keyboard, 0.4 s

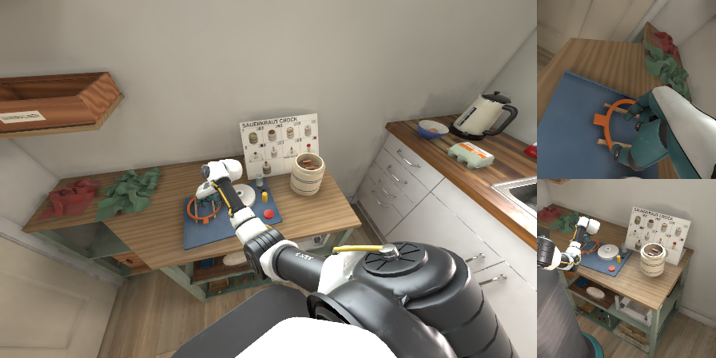R -246 639 450, -3 100 -1, -100 -3 -2, 25, tips 15 19 124, 15 74 125, 6 44 74, -10 40 66, -22 39 60. Base. Head -32 46. Camera 1535, 0 72 69, 100 0 0

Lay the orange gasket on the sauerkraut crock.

> a24 f15 s24 q13 j1
